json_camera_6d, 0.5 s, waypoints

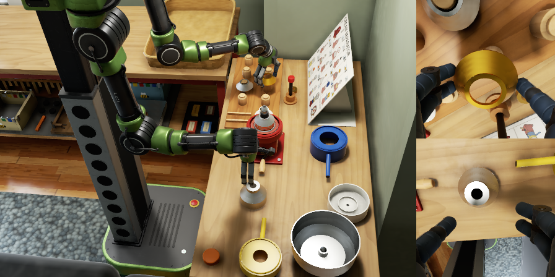R 139 111 1659, 9 69 72, -16 72 -68, 71, tips 0 -45 145, 12 44 146, -12 44 146. L 256 -258 2120, 8 70 71, 75 -51 42, 70, tips 0 45 146, 12 -43 147, -12 -43 147. Base. Camera 2190, -9 -69 -72
{"right": {"position": [0.139, 0.111, 1.659], "rotation": [0.984, 0.054, -0.169, -0.156, 0.721, -0.675], "gripper": 0.071, "thumb": [0.000, -0.045, 0.145], "index": [0.012, 0.044, 0.146], "middle": [-0.012, 0.044, 0.146]}, "left": {"position": [0.256, -0.258, 2.120], "rotation": [-0.653, -0.503, 0.566, 0.753, -0.507, 0.419], "gripper": 0.070, "thumb": [0.000, 0.045, 0.146], "index": [0.012, -0.043, 0.147], "middle": [-0.012, -0.043, 0.147]}, "base": [0.000, 0.000, 0.000]}

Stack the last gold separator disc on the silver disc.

{"right": {"position": [0.139, 0.112, 1.659], "rotation": [0.984, 0.054, -0.169, -0.156, 0.721, -0.675], "gripper": 0.072, "thumb": [0.000, -0.045, 0.145], "index": [0.012, 0.044, 0.146], "middle": [-0.012, 0.044, 0.146]}, "left": {"position": [0.224, -0.212, 1.913], "rotation": [-0.653, -0.503, 0.566, 0.754, -0.505, 0.421], "gripper": 0.056, "thumb": [0.000, 0.040, 0.146], "index": [0.012, -0.039, 0.147], "middle": [-0.012, -0.039, 0.146]}, "base": [0.000, 0.000, 0.000]}
